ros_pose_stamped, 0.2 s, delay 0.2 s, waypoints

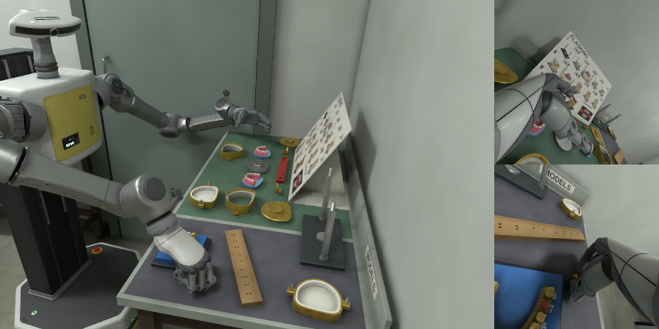R 712 -386 4, 0 0 -100, 95 -31 0, 10, tips 17 32 123, 18 70 124, 7 47 80, -11 43 71. L 661 306 139, 31 -95 -8, -95 -31 -1, 104, tips 9 10 133, 25 -112 135, 7 -113 135, -11 -113 131. Camera 952 -893 587, -22 87 -45, 96 27 4
right_pose: {position: {x: 0.7122, y: -0.3858, z: 0.0039}, orientation: {x: 0.808, y: 0.589, z: 0.000, w: 0.002}}
right_gripper: {position: 0.0098}
right_thumb: {thumb_x: 0.0166, thumb_y: 0.0323, thumb_z: 0.1226}
right_index: {index_x: 0.0182, index_y: 0.0696, index_z: 0.1236}
right_middle: {middle_x: 0.0067, middle_y: 0.0469, middle_z: 0.0797}
right_ring: {ring_x: -0.0106, ring_y: 0.0434, ring_z: 0.0712}
left_pose: {position: {x: 0.6609, y: 0.3059, z: 0.1389}, orientation: {x: 0.591, y: -0.435, z: 0.553, w: 0.396}}
left_gripper: {position: 0.1037}
left_thumb: {thumb_x: 0.0088, thumb_y: 0.0099, thumb_z: 0.1331}
left_index: {index_x: 0.0249, index_y: -0.1125, index_z: 0.1348}
left_middle: {middle_x: 0.0065, middle_y: -0.1125, middle_z: 0.1353}
left_ring: {ring_x: -0.0114, ring_y: -0.1132, ring_z: 0.1313}

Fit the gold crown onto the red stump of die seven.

right_pose: {position: {x: 0.7120, y: -0.3860, z: 0.0022}, orientation: {x: 0.808, y: 0.589, z: -0.001, w: 0.001}}
right_gripper: {position: 0.0017}
right_thumb: {thumb_x: 0.0176, thumb_y: 0.0383, thumb_z: 0.1226}
right_index: {index_x: 0.0182, index_y: 0.0645, index_z: 0.1235}
right_middle: {middle_x: 0.0069, middle_y: 0.0469, middle_z: 0.0795}
right_ring: {ring_x: -0.0106, ring_y: 0.0432, ring_z: 0.0707}
left_pose: {position: {x: 0.6614, y: 0.3055, z: 0.1388}, orientation: {x: 0.591, y: -0.434, z: 0.553, w: 0.396}}
